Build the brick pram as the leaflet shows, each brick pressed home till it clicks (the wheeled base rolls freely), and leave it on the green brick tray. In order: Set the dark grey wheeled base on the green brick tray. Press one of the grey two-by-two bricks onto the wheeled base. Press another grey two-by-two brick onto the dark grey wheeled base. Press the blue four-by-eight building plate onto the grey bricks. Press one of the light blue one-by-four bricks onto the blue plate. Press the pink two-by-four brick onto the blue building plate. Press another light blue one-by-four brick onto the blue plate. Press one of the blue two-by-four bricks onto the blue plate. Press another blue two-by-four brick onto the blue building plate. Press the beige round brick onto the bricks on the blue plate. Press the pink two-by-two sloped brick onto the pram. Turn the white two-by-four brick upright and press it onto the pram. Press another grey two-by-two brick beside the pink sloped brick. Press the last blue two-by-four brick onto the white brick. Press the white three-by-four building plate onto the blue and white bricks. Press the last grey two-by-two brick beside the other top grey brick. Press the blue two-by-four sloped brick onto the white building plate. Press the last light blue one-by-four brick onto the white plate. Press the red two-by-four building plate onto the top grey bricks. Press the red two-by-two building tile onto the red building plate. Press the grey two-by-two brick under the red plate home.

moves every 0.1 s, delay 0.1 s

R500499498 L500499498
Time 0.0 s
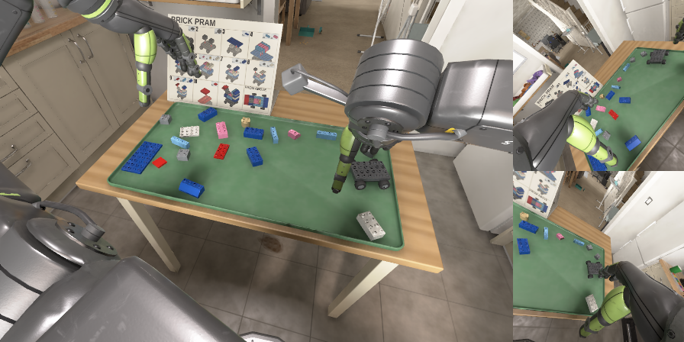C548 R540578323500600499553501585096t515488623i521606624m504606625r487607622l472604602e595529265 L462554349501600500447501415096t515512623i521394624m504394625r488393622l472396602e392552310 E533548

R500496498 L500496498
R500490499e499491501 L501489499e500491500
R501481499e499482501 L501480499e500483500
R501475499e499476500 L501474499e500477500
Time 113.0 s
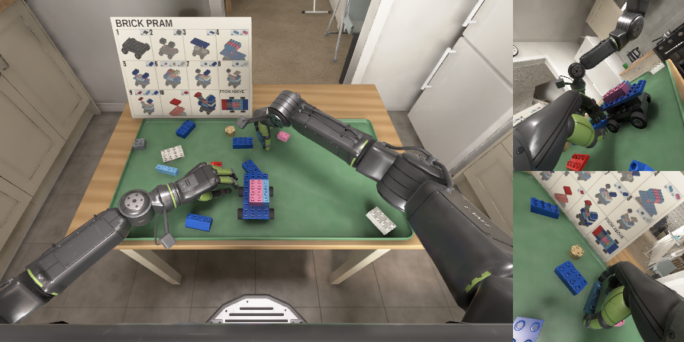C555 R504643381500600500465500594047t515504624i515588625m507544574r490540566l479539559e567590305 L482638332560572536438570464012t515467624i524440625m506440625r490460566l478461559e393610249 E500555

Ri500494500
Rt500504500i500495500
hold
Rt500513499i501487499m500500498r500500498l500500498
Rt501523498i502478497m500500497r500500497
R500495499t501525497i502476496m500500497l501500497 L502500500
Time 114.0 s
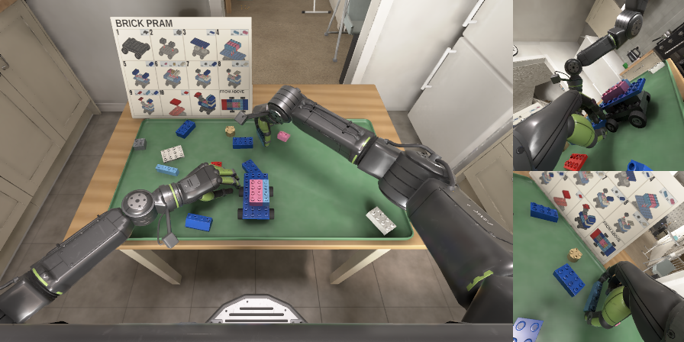C555 R503636381500600500466500594039t515509624i515582625m507544569r490540561l479540555e569587306 L483640333560572536438570464012t515467624i524440625m506440625r490460566l478461559e395612249 E500555

R498450482500507500500m500500497l500500498e509483506 L502506499
R494461466500509500500m500500497r500501497l500500498e510490502 L501504499
R491480450499509500500e509503496 L500502499
R489495440499510500500m500500497l500501498e505513493 L500502499
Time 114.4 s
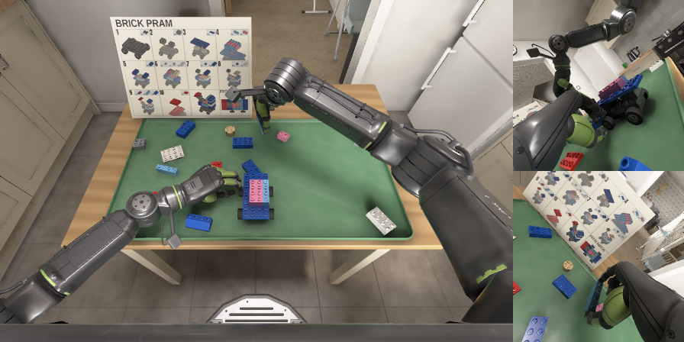C555 R502618371500600501476499597039t515509624i515582625m507544565r490541558l479540553e573584307 L484642333560572536438570464012t515467624i524439625m506440625r490460566l478461559e397613249 E500555

R489500437499510500500e500515493 Li500501500
R489501437499510500500m500501498r500501499l500501499e494516493 L501501500499500501500
R488500437499510500500e488515494
R488502439499508500500e484515495 Li499502500
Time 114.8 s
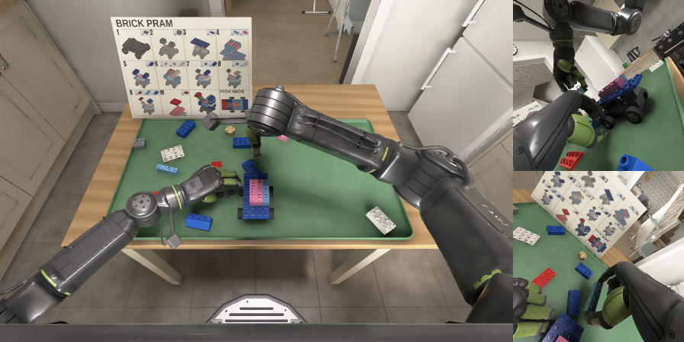C555 R497618345500600500491500600039t515509624i515582625m507545563r490541557l478541551e571590304 L484642334560572535438569463013t515467624i524438625m506440625r490460566l478461559e397613250 E500555

R489503445499506500500r499501499l500501500e483513496 Li499503500
R493507459499505500500e488505500
R497512479e496499501
R500512493 Li500504499
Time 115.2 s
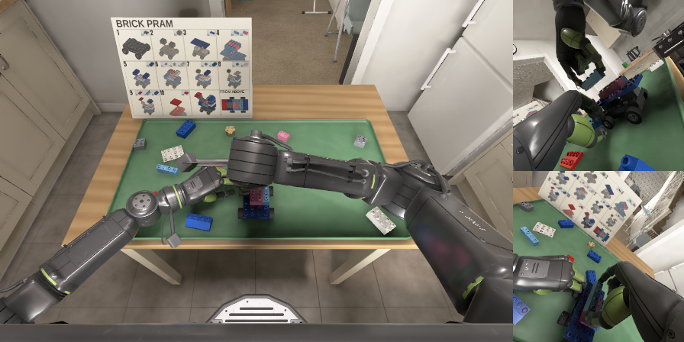C555 R493620325500600500500500600039t515509624i515582625m507545562r490542556l478542551e567593304 L484642334560572535438569463013t515467624i524438626m506440625r490460566l478461559e397613250 E500555

R501506498
hold
L501502498
R500499499 Li499504499
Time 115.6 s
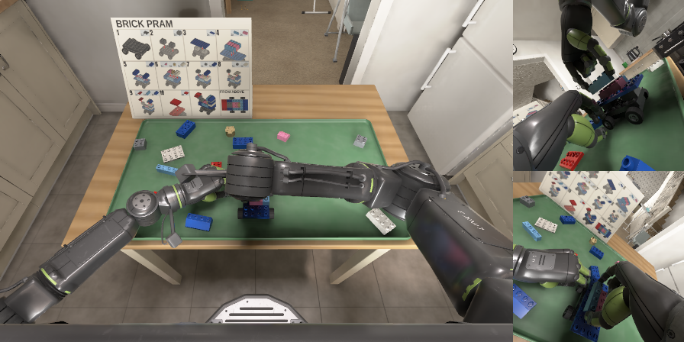C555 R493622324500600500500500600039t515509624i515582625m507545562r490542556l478542551e568593303 L484642334560572535438569463013t515467624i524439626m506440625r490460566l478461559e397613250 E500555

hold
hold
Li499505498
hold
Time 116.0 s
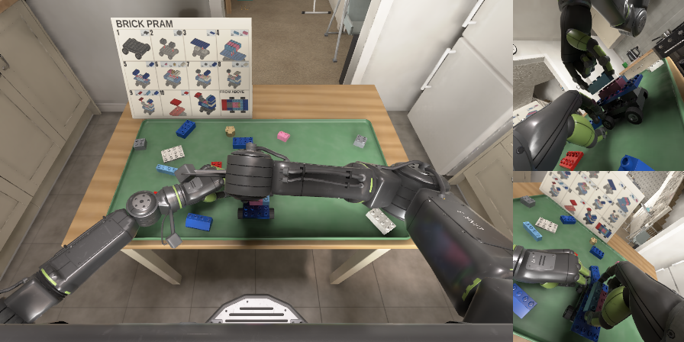C555 R493622325500600499500501600039t515509624i515582625m507545562r490542556l478542551e567593303 L484642334560572535438569463013t515467624i524438626m506440625r490460566l478461559e397613250 E500555

Li500506498
hold
R501500499
R501501500501499499500
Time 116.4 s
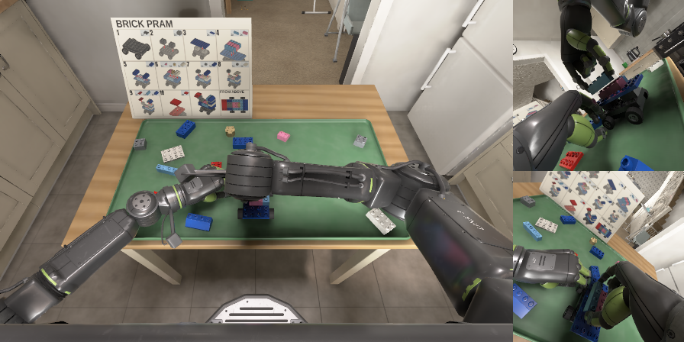C555 R493623325500600499500501600039t515509624i515582625m507545562r490542556l478542551e567594303 L484642334560572535438569463012t515467624i524439625m506440625r490460566l478461559e397613250 E500555

R501505500
R501509500
R502510500 Li498506498
R503509499
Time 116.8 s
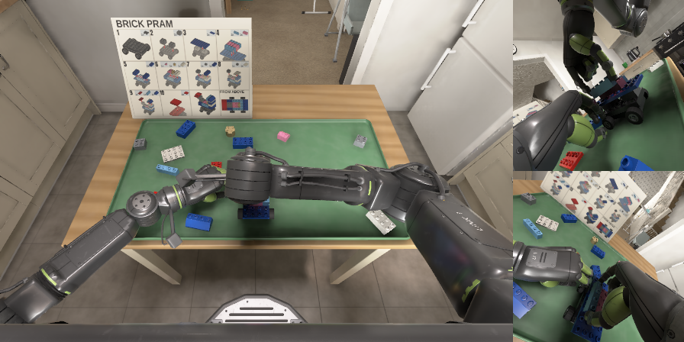C555 R493626325501600500499500600039t515509624i515582625m507545562r490542556l478542551e568595302 L484642334560572535438569463012t515467624i524439625m506440625r490460566l478461559e397613250 E500555

R502507499
R501504499 Li499507498
R501502500
hold
